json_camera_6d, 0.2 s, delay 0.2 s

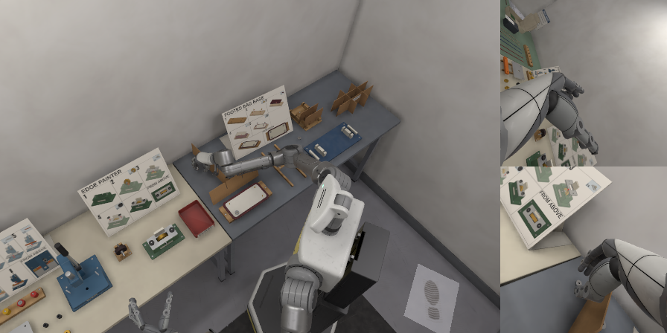R -271 10 1948, -21 45 87, -90 -44 1, 30, tips 15 27 134, 25 73 135, 7 74 136, -11 43 72. L -326 438 1188, -18 -91 37, 98 -15 12, 104, tips 9 10 133, 25 -112 135, 7 -113 135, -11 -113 131. Base. Camera 1735, 4 -54 -84
{"right": {"position": [-0.271, 0.010, 1.948], "rotation": [-0.387, 0.775, -0.500, -0.897, -0.442, 0.010], "gripper": 0.030, "thumb": [0.015, 0.027, 0.134], "index": [0.025, 0.073, 0.135], "middle": [0.007, 0.074, 0.136], "ring": [-0.011, 0.043, 0.072]}, "left": {"position": [-0.326, 0.438, 1.188], "rotation": [0.054, -0.389, -0.919, 0.982, -0.145, 0.120], "gripper": 0.104, "thumb": [0.009, 0.010, 0.133], "index": [0.025, -0.112, 0.135], "middle": [0.007, -0.113, 0.135], "ring": [-0.011, -0.113, 0.131]}, "base": [0.000, 0.000, 0.000]}

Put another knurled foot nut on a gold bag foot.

{"right": {"position": [-0.301, -0.007, 2.001], "rotation": [-0.322, 0.787, -0.526, -0.945, -0.298, 0.134], "gripper": 0.030, "thumb": [0.015, 0.027, 0.134], "index": [0.025, 0.073, 0.135], "middle": [0.007, 0.074, 0.136], "ring": [-0.011, 0.043, 0.072]}, "left": {"position": [-0.326, 0.438, 1.188], "rotation": [0.056, -0.390, -0.919, 0.982, -0.144, 0.121], "gripper": 0.104, "thumb": [0.009, 0.010, 0.133], "index": [0.025, -0.112, 0.135], "middle": [0.007, -0.113, 0.135], "ring": [-0.011, -0.113, 0.131]}, "base": [0.000, 0.000, 0.000]}
